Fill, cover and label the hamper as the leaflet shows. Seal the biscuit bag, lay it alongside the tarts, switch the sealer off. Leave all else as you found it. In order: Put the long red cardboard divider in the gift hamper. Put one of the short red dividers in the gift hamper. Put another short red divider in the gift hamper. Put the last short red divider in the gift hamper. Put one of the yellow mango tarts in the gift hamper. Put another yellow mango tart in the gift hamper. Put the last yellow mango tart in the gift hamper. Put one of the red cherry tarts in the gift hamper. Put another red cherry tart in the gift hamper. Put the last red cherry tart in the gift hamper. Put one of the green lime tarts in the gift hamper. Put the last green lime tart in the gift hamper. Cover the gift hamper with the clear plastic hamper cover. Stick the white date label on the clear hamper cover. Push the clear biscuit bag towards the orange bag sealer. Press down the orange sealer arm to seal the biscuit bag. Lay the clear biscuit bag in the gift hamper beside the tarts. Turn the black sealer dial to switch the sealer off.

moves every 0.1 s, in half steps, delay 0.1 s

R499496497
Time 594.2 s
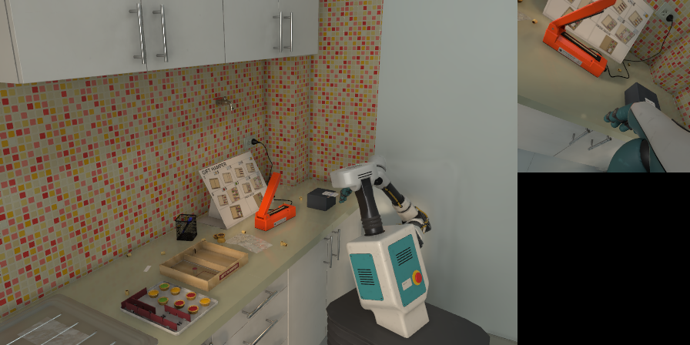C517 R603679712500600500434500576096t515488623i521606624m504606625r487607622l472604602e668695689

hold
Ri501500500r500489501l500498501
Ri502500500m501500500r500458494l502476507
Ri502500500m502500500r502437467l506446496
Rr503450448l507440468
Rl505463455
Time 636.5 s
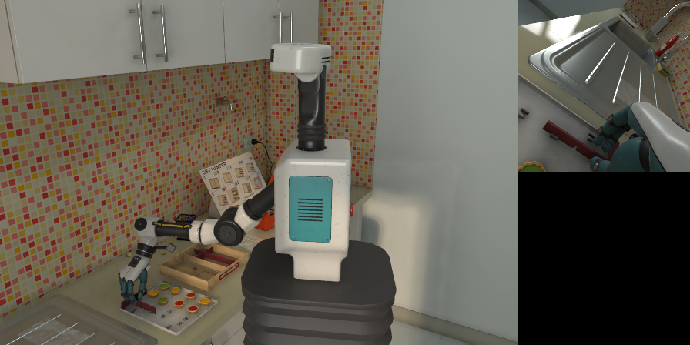C517 R397707574497600496445495417013t515533624i523561625m506560626r490540566l479539559e479639567

hold
hold
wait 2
Rt500501500m500498500
Rt500505500i500496500m500495500
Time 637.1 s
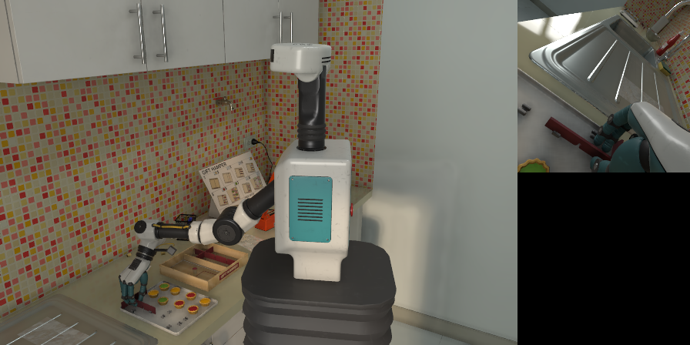C517 R397707574497600496445495417012t515533624i523561625m506559626r490540566l479539559e479639567

Rm500494500
Rt500505500i500496500m500494500
Rt500504500i500495500m500495500
Rt500504500
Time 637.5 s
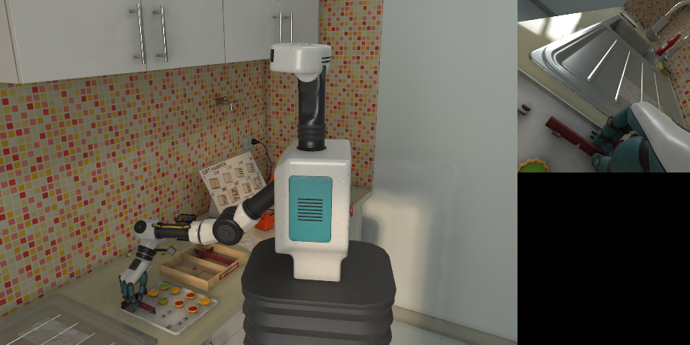C517 R397707574497600496445495417002t515538625i523556625m506553626r490540566l479539559e479639567

Rt500499500i500495500m500499499
Rt500504498i500499499m500497498
Rt500509497i499498499m500495497r500500499l500500499
Rt501514495i499497498m499494497r500500497l501500497
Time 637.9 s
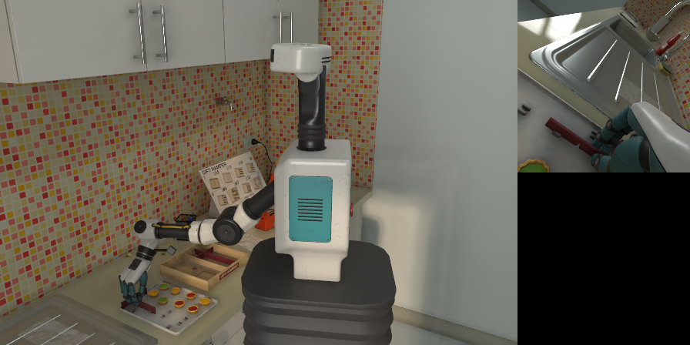C517 R397707574497600496445495417000t515538624i523553625m507553626r490540566l479539559e479638567

Rt501513496m499493497
Ri499496498r500500497l501501497
Rt501511496r500500497
Rr500500497l500500498
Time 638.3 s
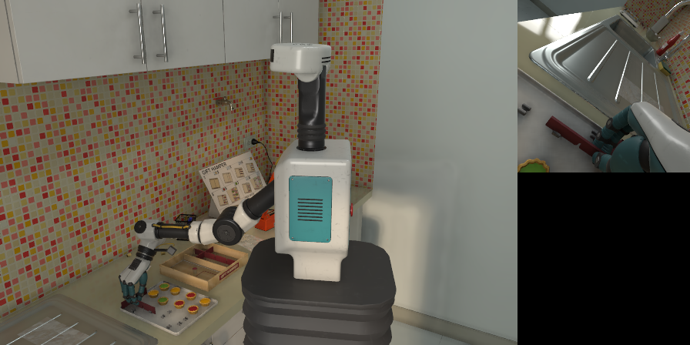C517 R397707574497600496445495417000t515540624i523553625m506553626r490540562l479540555e479639567

R501492498r500500497l500500498
R501472498
R504452501r500501497l500501498
R514444513500510500500
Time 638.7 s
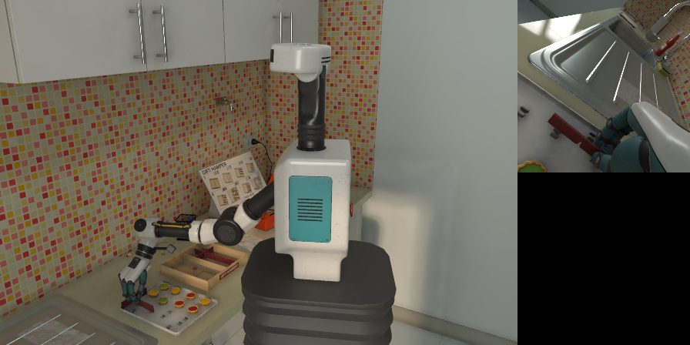C517 R397703575497600496445495417000t515540624i523554625m506552626r490540559l479540553e480640567

R529448533500522500500
R546458558500534500500r500501499l500501499
R558466577500542500500
R564472585498546499500
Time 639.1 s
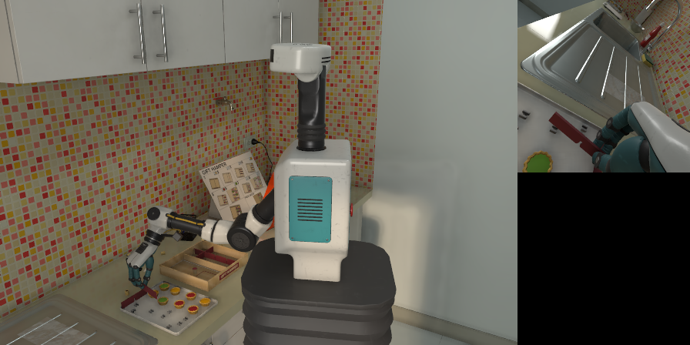C517 R405695585496600497429495430000t515540624i523554625m506552626r490541557l478541552e494648573

R565472586498546499500r499501499
R567476587500548500500
R565478586500546500500
R567482589500548500500
